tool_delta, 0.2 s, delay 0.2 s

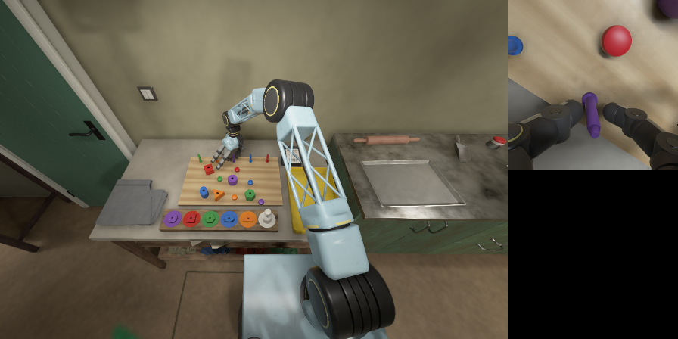R -128 868 785, -7 100 -6, -80 -9 -60, 20, tips 0 -23 175, 30 122 159, 0 21 178, -30 123 158. Base. Camera 924, 0 78 62, 100 0 0

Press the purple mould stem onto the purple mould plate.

R500500502500500500501t500499500i500503498m500501500r500503497 B500500500
